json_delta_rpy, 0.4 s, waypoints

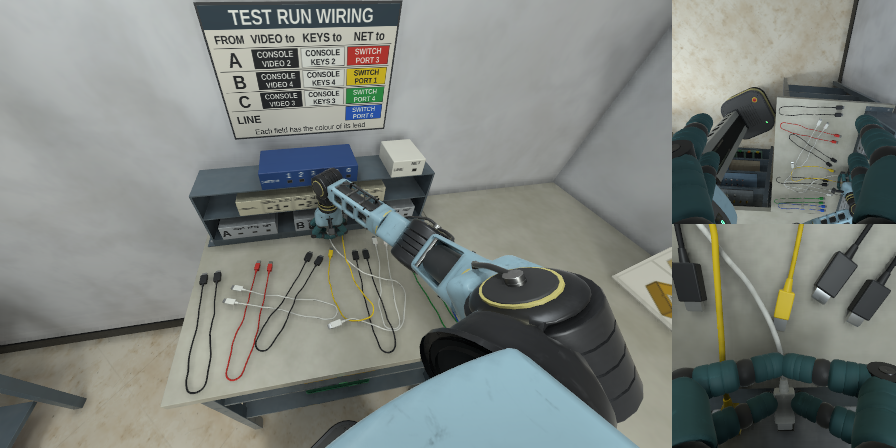R 565 -371 37, 3 -1 -100, 50 87 0, 0, tips 19 -5 105, 19 5 104, -19 13 110, -19 -13 110. L 500 277 574, 0 0 -100, 91 -43 0, 112, tips 19 66 131, 19 -66 131, -19 -66 131, -19 66 131. Base. Head -38 45. Camera 118 -51 647, 56 -44 -71, -62 -79 0

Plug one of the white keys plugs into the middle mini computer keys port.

{"right": {"position": {"x": 6.1, "y": -3.3, "z": 4.2}, "rotation": {"roll": -0.1, "pitch": -0.1, "yaw": 0.0}, "thumb": {"thumb_x": 0.0, "thumb_y": -3.2, "thumb_z": 2.3}, "index": {"index_x": 0.0, "index_y": 4.1, "index_z": 2.2}, "middle": {"middle_x": 0.0, "middle_y": -5.9, "middle_z": -4.0}, "ring": {"ring_x": 0.0, "ring_y": 5.9, "ring_z": -3.9}}, "left": {"position": {"x": -0.3, "y": 0.3, "z": 0.0}}}
